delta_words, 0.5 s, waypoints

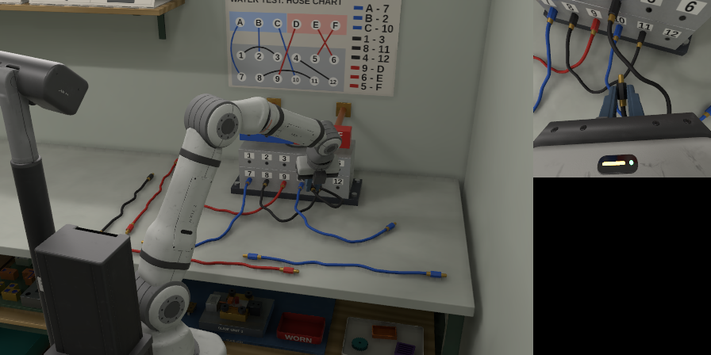R 122 760 1510, -9 86 50, 99 1 15, 15. Base. Camera 1739, 0 44 90, 100 1 0

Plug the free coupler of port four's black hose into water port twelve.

R right 74 down 58 away 70 tipaway 2 cw 21 tipright 1 close 15 B500500500
